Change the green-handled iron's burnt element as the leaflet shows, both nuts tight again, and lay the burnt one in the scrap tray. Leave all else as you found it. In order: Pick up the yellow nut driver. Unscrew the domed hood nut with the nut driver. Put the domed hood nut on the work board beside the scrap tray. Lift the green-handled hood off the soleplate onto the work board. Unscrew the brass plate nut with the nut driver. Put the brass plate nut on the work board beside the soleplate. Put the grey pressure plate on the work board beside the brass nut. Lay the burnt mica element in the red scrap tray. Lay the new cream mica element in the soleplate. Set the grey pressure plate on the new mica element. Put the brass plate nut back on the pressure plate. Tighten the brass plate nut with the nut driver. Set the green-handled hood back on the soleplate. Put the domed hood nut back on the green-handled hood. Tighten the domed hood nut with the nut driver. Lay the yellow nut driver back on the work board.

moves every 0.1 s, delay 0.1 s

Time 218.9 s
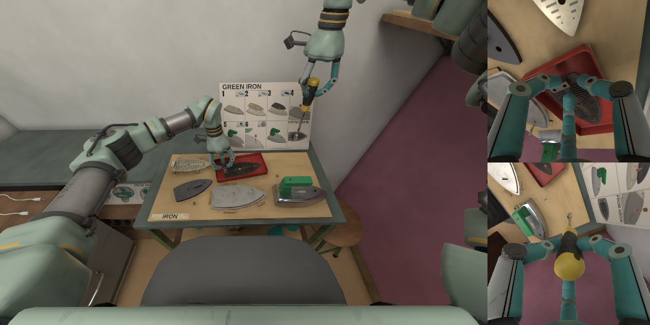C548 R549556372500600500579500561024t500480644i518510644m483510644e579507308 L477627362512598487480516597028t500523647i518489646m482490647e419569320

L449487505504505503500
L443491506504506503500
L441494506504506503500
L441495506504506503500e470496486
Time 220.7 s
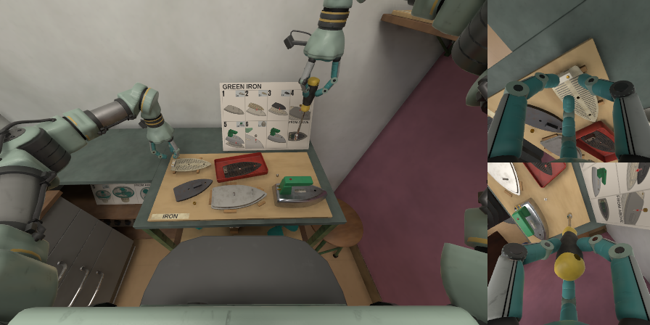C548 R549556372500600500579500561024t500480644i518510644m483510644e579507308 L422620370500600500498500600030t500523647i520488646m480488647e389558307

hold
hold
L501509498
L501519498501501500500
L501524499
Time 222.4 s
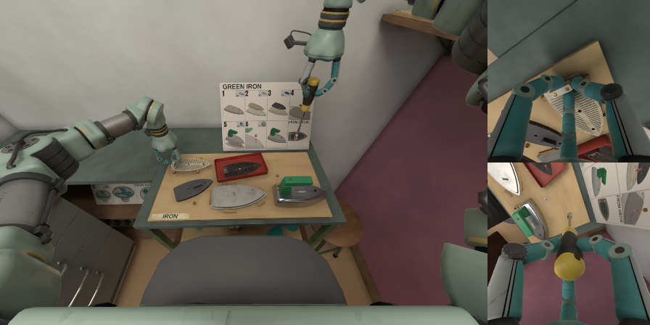C548 R549556372500600500579500561024t500480644i518510644m483510644e579506308 L422630370500600500499500600013t500512647i514492647m487493647e390564307

Lt500494497i492504496m508504495
Lt500490493i484509490m516509489
Lt500487491i478512486m522512485
Lt500488492m521510486
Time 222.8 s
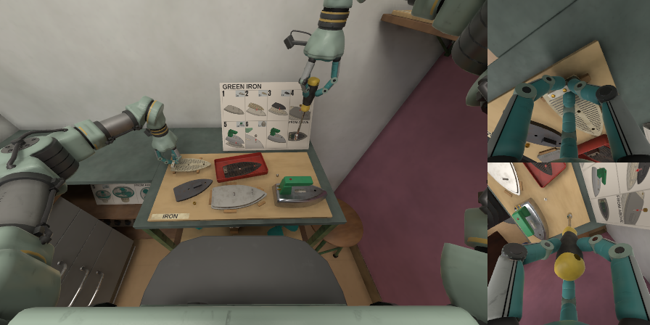C548 R549556372500600500579500561024t500480644i518510644m483510644e579507308 L422630370500600500499500600006t500507646i512494646m489495646e390564307

Lt500490494i480508488m521507488
Li480507488m521506488
Rt499520489m538485471
hold
L500497498
L501490498t500491494i479507487m522505487
L501482498500499501500
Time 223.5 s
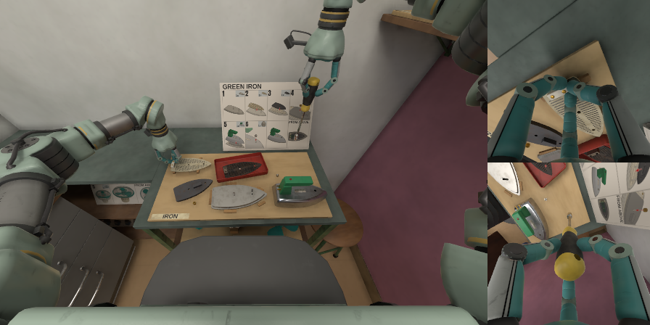C548 R549556372500600500579500561024t500480644i518510644m483510644e579506308 L422630370500600500499500600003t500505644i512495645m490497645e390564307

L502469498t500491495i479506488
L505462496t500492495m522504488
L517464486499500499500
L532474475498499499500
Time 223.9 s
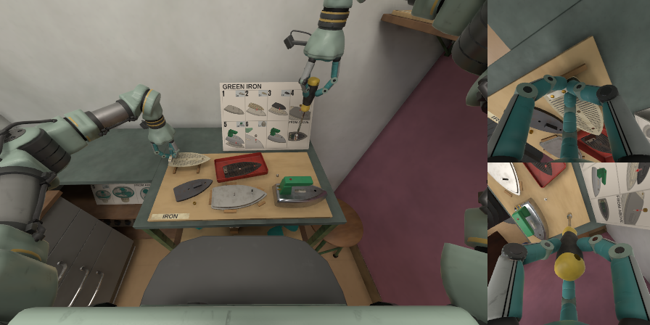C548 R549556372500600500579500561024t500480644i518510644m483510644e579506308 L423619369500600500498500600003t500505644i512495645m490496645e389559307

L542486467t500492496
L546494464498499499500t500493496i479505487
L547498463498499499500
L548499463498499499500m523504487
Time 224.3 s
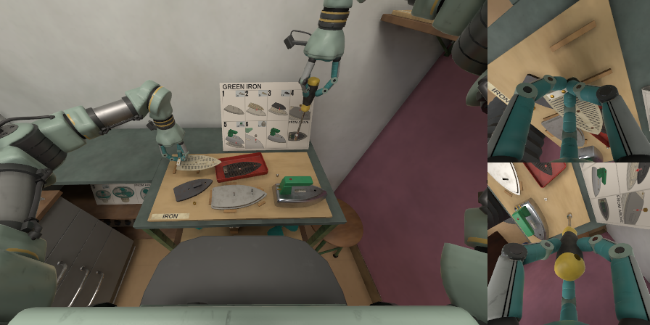C548 R549556372500600500579500561024t500480644i518510644m483510644e579506308 L438615358501600498497502600003t500505644i512495645m490496646e389556307

L548498463498499499500i478506487
L547499462498499498500
L547499462498499498500t500494497m523504487
L546499463498498499500e524515513
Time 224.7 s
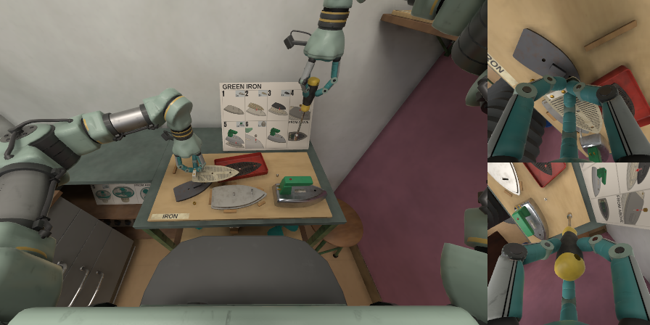C548 R549556372500600500579500561024t500480644i518510644m483510644e579507308 L456615344502600497495504600003t500505644i512495645m490496646e393559310

L544499465498498499500e525514513
L540501469498499499500t500495497i478505487
L527506479m523503487
L514511488499500499500
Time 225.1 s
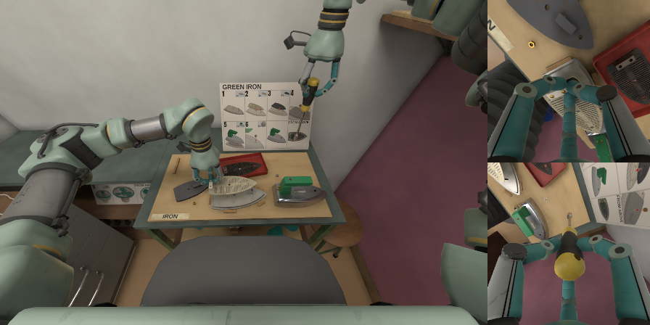C548 R549556372500600500579500561024t500480644i518510644m483510644e579507308 L471615332503600495493506600003t500505644i512494645m490496646e402563314

L504510495m524503486
Li477505487
Lt500496498
hold
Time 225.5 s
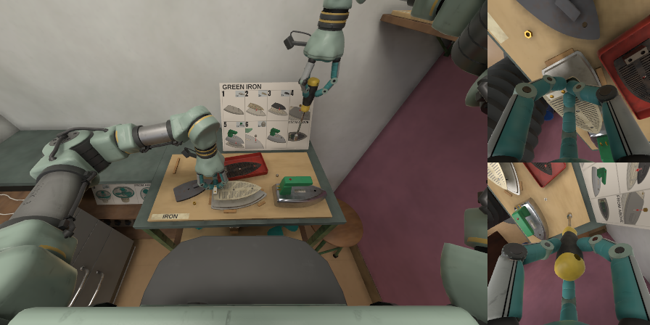C548 R549556372500600500579500561024t500480644i518510644m483510644e579507308 L473619330503600494493506600003t500505644i512494645m490495646e404567315

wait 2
Rt499520489i463484471 Lt500497498
Rt499520489 L499499499
Rt499520489
Rt499520489 L499499499
